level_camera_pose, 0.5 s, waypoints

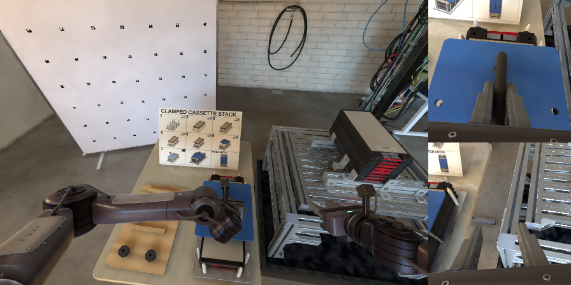R 315 504 278, -10 65 76, 99 0 13, 41. L 42 597 351, 7 68 73, 100 0 -10, 14. Base. Camera 721, 0 67 74, 100 0 0
R579626320490565576599500513041 L510649338507568573600500490014 B500500500

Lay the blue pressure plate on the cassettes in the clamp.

R579626320490565575599501513041 L510651338507568573600500490000 B500501500
